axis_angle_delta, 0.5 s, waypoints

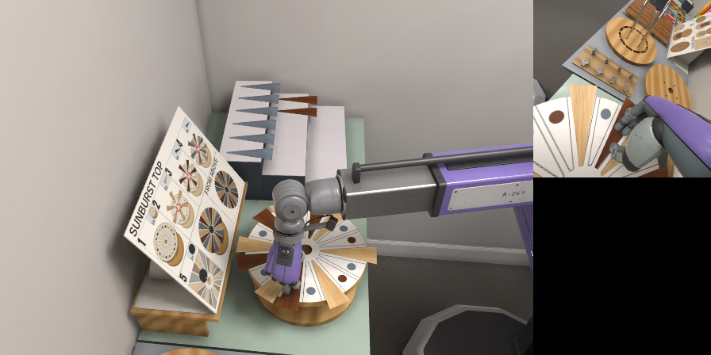R 660 159 151, -8 -42 -91, 16 89 -43, 20, tips 15 29 122, 23 64 122, 6 65 122, -9 31 78, -18 32 70. Base. Camera 602 826 1109, 12 -71 -69, -99 -13 -4

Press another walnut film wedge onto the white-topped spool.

position: 0.3 1.8 -0.2; rotation: -0.66 0.11 0.74 0.1; gripper: 2.2; thumb: 0.0 -0.1 0.0; index: 0.1 0.2 0.1; middle: 0.0 0.2 0.0; ring: 0.0 0.0 0.0; little: 0.1 0.0 0.0
